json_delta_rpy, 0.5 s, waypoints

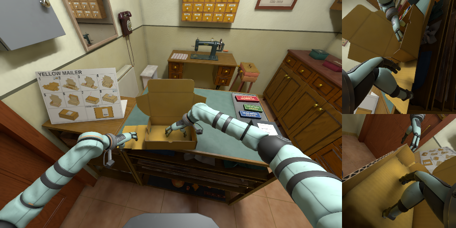R 513 -28 13, 1 2 -100, 4 100 2, 81, tips 13 -7 103, 18 89 104, 3 90 105. L 438 199 45, 22 2 -98, -74 66 -15, 62, tips 13 -2 105, 18 -76 105, 3 -77 105. Base. Head 0 40. Camera 114 1 566, 72 0 -70, 0 -100 0

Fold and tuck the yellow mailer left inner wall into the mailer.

{"right": {"position": {"x": -1.1, "y": -2.2, "z": -10.0}, "rotation": {"roll": -1.5, "pitch": 0.6, "yaw": 0.2}, "grip": 0.86, "thumb": {"thumb_x": 0.1, "thumb_y": 1.0, "thumb_z": 0.1}, "index": {"index_x": -0.1, "index_y": 0.1, "index_z": 0.0}, "middle": {"middle_x": 1.2, "middle_y": -7.1, "middle_z": 2.0}}, "left": {"position": {"x": -6.9, "y": 18.3, "z": 1.4}, "rotation": {"roll": 12.7, "pitch": -1.8, "yaw": -17.8}, "grip": 0.76, "thumb": {"thumb_x": 0.0, "thumb_y": -1.0, "thumb_z": 0.0}, "index": {"index_x": 0.0, "index_y": 0.3, "index_z": 0.2}, "middle": {"middle_x": 0.0, "middle_y": -0.2, "middle_z": 0.0}}, "base": {"forward": 0.1, "left": -0.2, "turn_left": 0.0}, "head": {"pan": 0.1, "tilt": -0.1}}
